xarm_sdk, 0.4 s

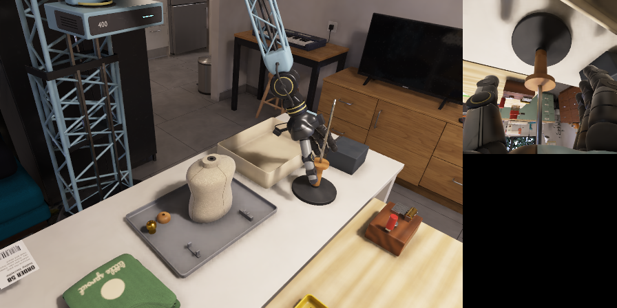R 931 137 121, 52 7 -85, -14 99 0, 152, tips 0 -91 176, 30 89 178, 0 88 178, -30 89 178. Camera 1141 -762 717, -43 71 -55, 84 54 4
arm.set_servo_cartesian([931.2, 137.1, 120.5, 179.9, 31.5, -172.2])
arm.set_gripper_position(850)
arm.move_thumb(0.0, -91.4, 176.5)
arm.move_index(30.3, 88.8, 178.2)
arm.move_middle(0.0, 88.4, 178.5)
arm.move_ring(-30.3, 89.0, 178.3)

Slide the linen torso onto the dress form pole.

arm.set_servo_cartesian([904.0, 127.4, 153.0, 180.1, 30.6, -173.6])
arm.set_gripper_position(778)
arm.move_thumb(0.0, -83.5, 176.1)
arm.move_index(30.3, 79.5, 178.3)
arm.move_middle(0.0, 78.5, 178.3)
arm.move_ring(-30.3, 80.5, 178.2)
